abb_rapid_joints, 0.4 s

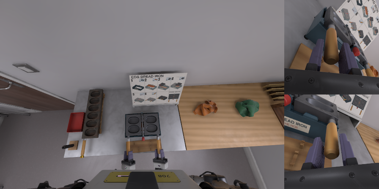R joints -14 26 -89 77 -103 -96 -87, 76 -130 88, 100 5 0, 4 -82 57, 31. L joints -20 20 -81 74 -107 -96 -14, 64 104 88, 100 5 0, 4 -78 63, 31. Torso joints 752. Base. Head 0 69. Camera 216 0 916, 36 0 -93, 0 -100 0
T_ROB_R: MoveAbsJ [-14.0,26.2,-89.4,77.2,-102.9,-96.0,-86.8], vmax, fine, tool0;
T_ROB_R: g_MoveTo 31.3;
T_ROB_L: MoveAbsJ [-19.9,20.3,-81.1,73.8,-106.8,-95.8,-13.7], vmax, fine, tool0;
T_ROB_L: g_MoveTo 31.3;
Set_torso [752.5];
Set_base [0.0,0.0,0.0];
Set_head [0.0,68.7];

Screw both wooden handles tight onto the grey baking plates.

T_ROB_R: MoveAbsJ [-15.8,26.3,-86.4,77.5,-104.9,-94.0,-137.3], vmax, fine, tool0;
T_ROB_L: MoveAbsJ [-18.1,20.6,-84.3,74.3,-104.2,-97.6,36.3], vmax, fine, tool0;
Set_base [0.0,-0.1,0.0];
